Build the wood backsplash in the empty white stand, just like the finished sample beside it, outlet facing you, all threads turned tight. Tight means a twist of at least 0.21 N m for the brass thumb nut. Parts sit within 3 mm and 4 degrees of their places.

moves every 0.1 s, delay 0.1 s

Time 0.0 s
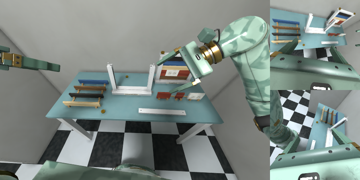C548 R523557317423564503468458585110e606569278 L429543310538568562592480466110e364559257

hold
B501501500
B504503500
L500500500 B509506501
R499500501 B513510502
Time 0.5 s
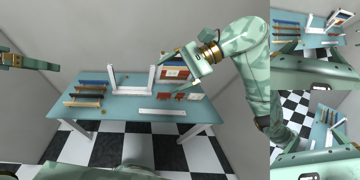C548 R523557317423564503468458585110e606569279 L429543310538568563592480466110e363559258

B517513502
B520515502
B523517503
B525518503
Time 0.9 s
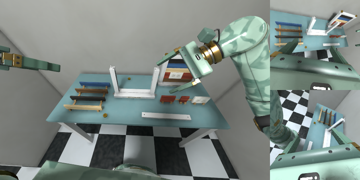C548 R523557317423564503468458585110e606569278 L429543310538568563592480466110e364559257

B527520503
B528521503
B529522503
B529521503
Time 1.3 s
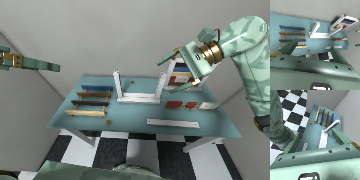C548 R523557317423564503468458585110e606569278 L429543310538568562592480466110e364559257

B528520503
B526519503
L500499499 B524518503
B521516503
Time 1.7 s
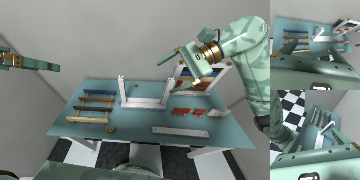C548 R523557317423564503468458585110e606569278 L429543310538568562592480466110e364559257

B518514502
B514511501
B510507501
B506504501
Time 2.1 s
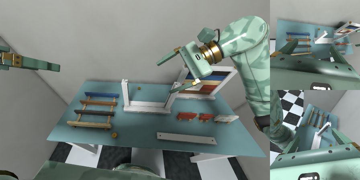C548 R523557317423564503468458585110e606569278 L429543310538568562592480466110e364559257

hold
hold
R515507499498502499495 L505507512499504503495
R528515500496503498487 L509514524499508507489
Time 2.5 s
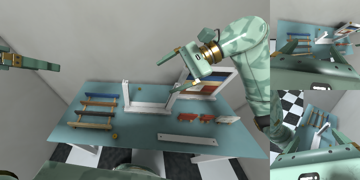C548 R526559317424565503469459586105e608570277 L430545313539569561591481463105e364558257

R528515501496503498500 L510514524499508507500
R521511500497503498500 L508510518499507505500
R517509499498502498500 L505508515500506504500e495474494
R517509500498502499500e505500493 L505508514500505504500e494457486
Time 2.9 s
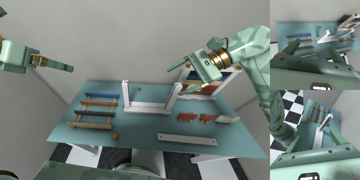C548 R536564318426567503471464589097e614570270 L434550322539574555588488453099e361547256

R517509500498502499500e507502489 L505508514500505504500e498429474
R522512500497503498493 L506510518500506504494e508412476
R530516500496504498500 L511515524499510506500e519425503
R537520501495504498493 L513520529499512507493e522453526
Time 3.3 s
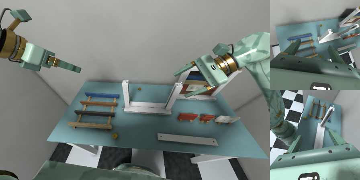C548 R546570318427569503475469592090e618570264 L436555330539577550583494445093e365514251

R543523502494505497500 L514527531499514508500
R546524501494506496493 L513531529499516508494
R548526500494506496500 L511535525498517508500
R547526500494506496492 L509537522498517507494
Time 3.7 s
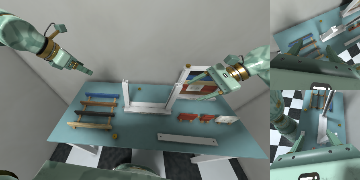C548 R566581319431572503482478596076e625567253 L441569342539584539569501427080e374505268

R548526501494507496500 L508540518498517507500
R548526501495507496493 L507543514498517507493
R547525500495506496500 L505545510499517506500
R548525500494507496493 L503549506498517505494
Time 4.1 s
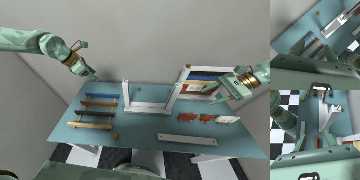C548 R587593320435576503490487599061e629564246 L444588349539589526548505412067e382510283

R548526501494507496500 L502551502498517505500
R546528501495507496494 L501552500498518505493
R543532501495506496500 L501552498498518504500
R538537501496505497500 L500552497498517503494
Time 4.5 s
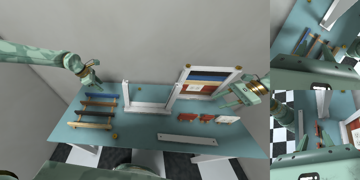C548 R608606320439579503500496600048e629563247 L445611349537592512522504403054e387521294

R529542501497504497500 L500551497498517503500
R520544501498503497500e491517510 L501548497497517502497e528517524
R511540501499502498500 L501540497498514501500e541500526
R505532501500501499497 L500525500500509501500e536495519
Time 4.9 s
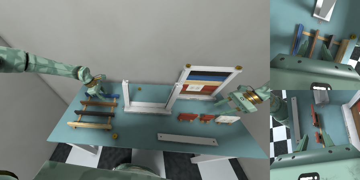C548 R618624320442581503505500600048e625569251 L445632348536593499498500400045e399529304

R501518500 L498510500501505501500e521496510
R499506499 L498502499
L499499499500500500500
hold
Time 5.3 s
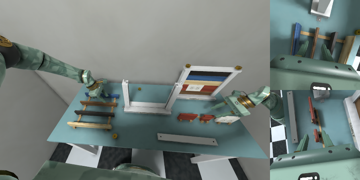C548 R618630321442581504505499600045e624571252 L445635348535594499494501400045e405528307

hold
hold
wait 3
L499498500
L495494502500499500500
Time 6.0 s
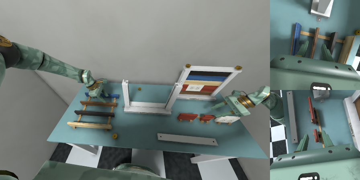C548 R618630321442582504505499600045e624571252 L445635348535594498494501400045e404528307

L489488504501498500500
L482481505502497501500
L475474506502496501500
L470468507502496501500e479483483
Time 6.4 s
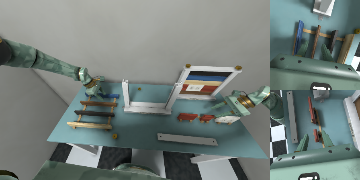C548 R618629321442582504505499600045e624571252 L439629350534594501497503400045e400522303

L466464505502495500500e475482478
L463461502502494500500e473482474
L462458499502493500500e471483469
L462457494502492498500e469486464
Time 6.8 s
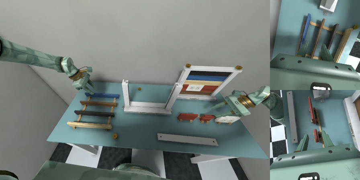C548 R618629321442581504505499600045e624571252 L423612352534594508506506400045e388514291

L464458490502492497500e468490460
L467461485501493496500e469497459
L471464482501493494500e470504458
L478470480501494493500e472511459
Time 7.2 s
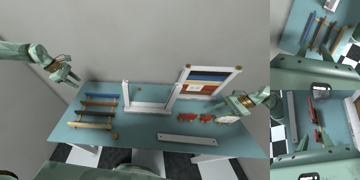C548 R618629321442581504505499600045e624571252 L408594347538591515517508402045e374512273

L484475479501496492500e474519461
L490482479500498492500e478526466
L495490480500500493500e482532472
L498500482500502495500e485539477
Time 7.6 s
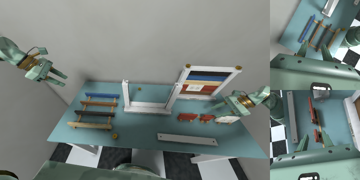C548 R618629321442581504505499600045e624571252 L403584339548586519523508403045e363524257

L502510485501505497500e490541487
L505519488501507499500e495542494
Re500499501 L510524490500510501500e498542500
L515526494501512502500
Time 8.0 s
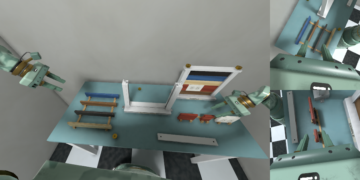C548 R618630321442582504505499600045e624571252 L404590333553583516515509402045e361543254

L520525498502513503500
L522522501502512504500
L523518503502512505500e509525517
L522513504502511505500
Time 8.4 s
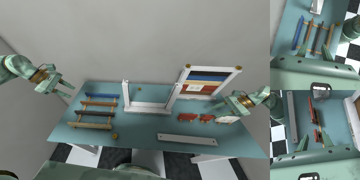C548 R618629321442582504505499600045e624571252 L413600332551586508495512401045e364557260

L520509505503510504500
L518506505503508503500
L513503503502506502500
L509501502501504502500
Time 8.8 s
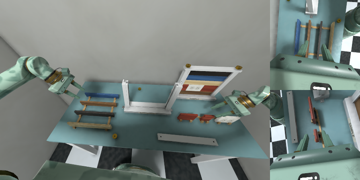C548 R618629321442582504505499600045e624571252 L422604335547588505481516403045e367563266

L504501501501502501500
hold
hold
hold
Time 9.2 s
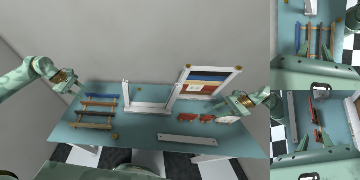C548 R618629321442582504505499600045e624571252 L423604335546589505478516404045e368563267

L500499500
L505504502499499500500
L516514507497498499500
L526523512495496498500
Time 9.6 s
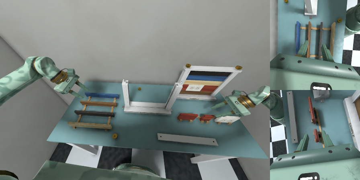C548 R618629321442582504505499600045e624571252 L425606336546589504479515404045e369564268

L533529515495495498500
L536532516494494498500
L536532517494494498500
L534535516494494498500
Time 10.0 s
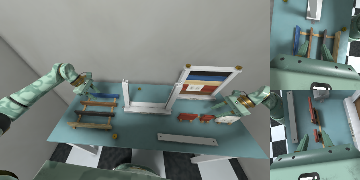C548 R618629321442582504505499600045e624571252 L442621344549587499487505401045e382577280

L529537513495495499500
L520536509497497499500
L509531504
L501522500
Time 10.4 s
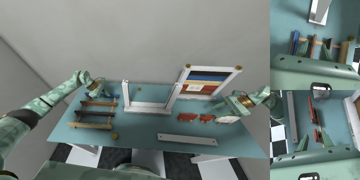C548 R618629321442582504505499600045e624571252 L451634348551586496492500400045e391583284

L499511499
hold
hold
hold
hold
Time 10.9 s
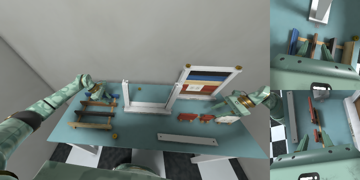C548 R618629321442582504505499600045e624571252 L451639348551586496492500400045e393586284

hold
L499498500
hold
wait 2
L500510499500499500497
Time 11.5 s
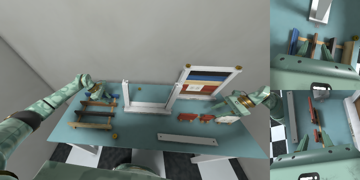C548 R618629321442582504505499600045e624571252 L451638348551586496492500400045e393585284

L501520499
L501524499500500500494e510512498
L500524499500500500488
L500521500
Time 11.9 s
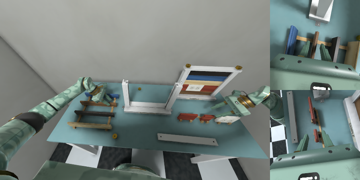C548 R618629321442582504505499600045e624571252 L451647348551586496493500400030e396590283

L500517500
L500510499
hold
hold
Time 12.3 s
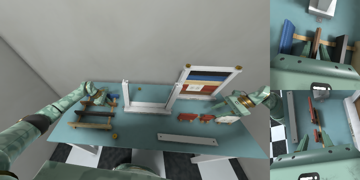C548 R618629321442582504505499600045e624571252 L451653348551586497493500400030e398591283

L500499500500500500470
hold
hold
hold
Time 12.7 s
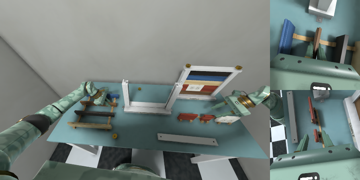C548 R618629321442582504505499600045e624571252 L451653348551586497493500400014e398591283

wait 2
L500483500
L500465500
L499453500
L499448499
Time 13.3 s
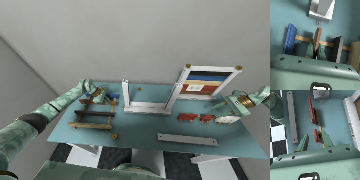C548 R618629321442582504505499600045e624571252 L451643348551586497493500400014e393587284

L500444500e488481505
L500444500e491481507
L500445500e492480508
L500445500
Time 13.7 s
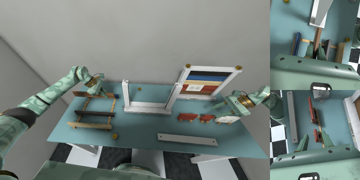C548 R618629321442582504505499600045e624571252 L451619348551586497493500400014e388578286

L500444500
L501444499
L505446499
L511447499
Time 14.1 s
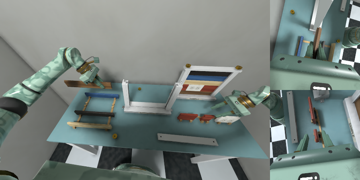C548 R618629321442582504505499600045e624571252 L451595348551586497493500400014e387567291

L520452498
L529457497e519485521
L539466497e526491522
L547476497
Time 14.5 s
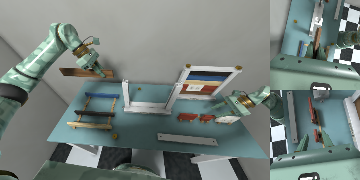C548 R618629321442582504505499600045e624571252 L461575347550586496493500400014e394560300

L552487496
L554495496
L554501496
L554502496e541505513
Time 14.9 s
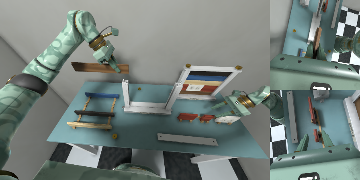C548 R618629321442582504505499600045e624571252 L484570345550586496492500400014e410559309

L554504496e543505511
L553504496e542502509
L553504496e543500507
L553504496e544499504
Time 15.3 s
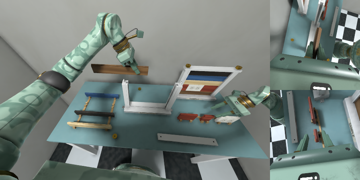C548 R618629321442582504505499600045e624571252 L508572344550586496492499400014e430560313

L553504496e545497502
L553504496e545496499
L553504496e546494496
L549505496
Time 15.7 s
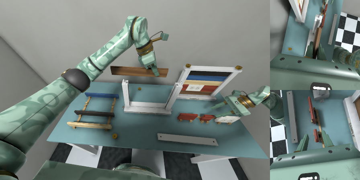C548 R618629321442582504505499600045e624571252 L532573342550586495492499400014e450558313

L533510498501500500500
L517514499e511501497
L505511500e501501500
hold
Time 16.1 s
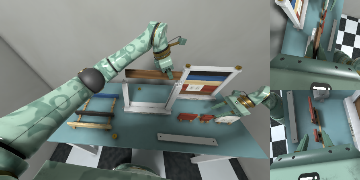C548 R618629321442582504505499600045e624571252 L545578341550586496492500400014e457557311

hold
hold
R499511499500501504500 L499510500
R499523500500501508492 L499520500
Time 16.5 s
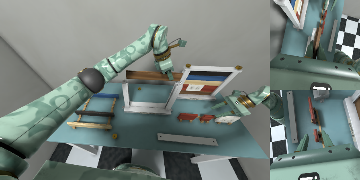C548 R618629321442582504505499600045e624571252 L545578341551586496492500400014e457557311

R499528500500500507500 L499523500
R499527500500500503490 L499523499
R500524499 L499530498
R500520499 L500539499
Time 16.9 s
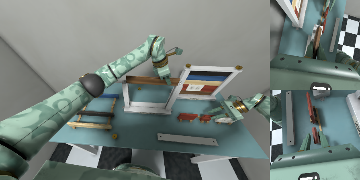C548 R618642321435576504506500600030e617576261 L545590341551586496492500400014e456565309

R500512500 L500544500e501526490
L500546500
L500547499
L499548499
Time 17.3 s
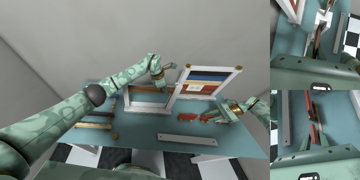C548 R618646321435576504506500600030e615577263 L545610341551586496492500400014e457576305

L499547500e502515491
L499548500
L499546500
L499544499
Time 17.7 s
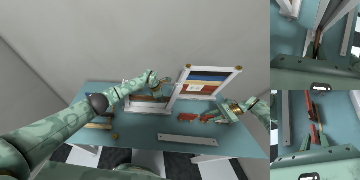C548 R618646321435576504506500600030e615577263 L545631341551586496492499400014e459582300

L499536499
L500526499
L499519500
L500512500
